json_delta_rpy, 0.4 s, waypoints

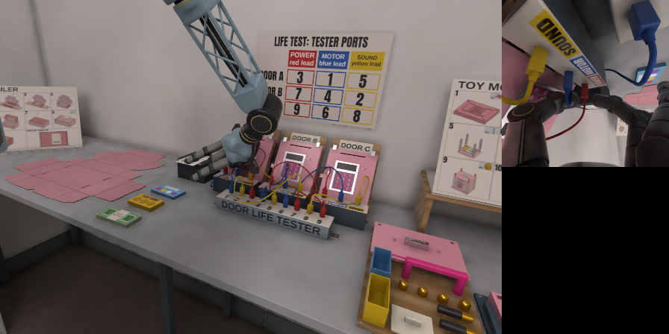R 546 679 82, -24 63 -74, -95 -30 5, 20, tips 0 -23 157, 30 122 159, 0 21 160, -30 125 157. Base. Camera 375 -188 402, 27 90 -34, 96 -27 5

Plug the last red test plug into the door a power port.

{"arm": {"position": {"x": 3.4, "y": -17.6, "z": 26.0}, "rotation": {"roll": -4.0, "pitch": -0.3, "yaw": -3.9}, "grip": 0.14, "thumb": {"thumb_x": 0.0, "thumb_y": -0.4, "thumb_z": 0.6}, "index": {"index_x": 0.0, "index_y": 3.0, "index_z": -2.3}, "middle": {"middle_x": 0.0, "middle_y": 0.2, "middle_z": 0.5}, "ring": {"ring_x": 0.0, "ring_y": 0.1, "ring_z": 0.2}}, "base": {"forward": 0.4, "left": 0.2, "turn_left": 0.0}}
